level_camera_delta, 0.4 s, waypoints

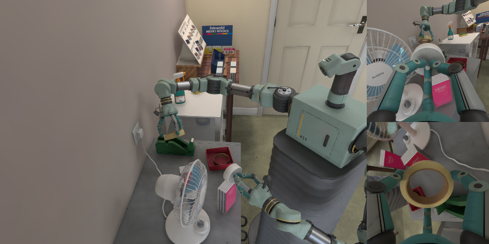R -121 856 1002, 16 79 -59, -41 60 69, 102, tips 0 -61 147, 51 28 147, -51 28 147. L 153 833 673, -58 0 81, 78 -26 56, 6, tips 0 10 146, 10 -5 146, -10 -6 146. Base. Camera 1107, -5 62 78, 100 8 0

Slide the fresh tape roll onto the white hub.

R502500498501500500485t500509500i481493499m519493499 L502500500499500500494t500492496i490505495m510507494 B455486450
